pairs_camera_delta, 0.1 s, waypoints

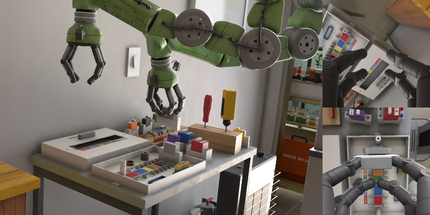R 14 12 1355, 9 90 43, 81 18 -55, 39, tips 18 -27 146, 18 28 146, -18 8 140, -18 -9 141. L -214 -81 1196, -7 98 21, -100 -8 2, 29, tips 18 23 146, 18 -22 146, -18 -22 146, -18 22 146. Base. Camera 1313, 8 -98 -21

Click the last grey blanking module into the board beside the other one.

R: position x=-5 y=+78 z=+11 rotation rx=-0.4 ry=-2.0 rz=+1.0 grip=-15 thumb thumb_x=+0 thumb_y=+15 thumb_z=-4 index index_x=+0 index_y=-22 index_z=-6 middle middle_x=+0 middle_y=+0 middle_z=+0 ring ring_x=+0 ring_y=+0 ring_z=+0 | L: position x=+1 y=+0 z=+2 rotation rx=-0.1 ry=-0.8 rz=+0.0 grip=-1 thumb thumb_x=+0 thumb_y=+0 thumb_z=+0 index index_x=+0 index_y=+0 index_z=+0 middle middle_x=+0 middle_y=+0 middle_z=+0 ring ring_x=+0 ring_y=+1 ring_z=+0 | base forward=+0 left=+0 turn_left=+0.0
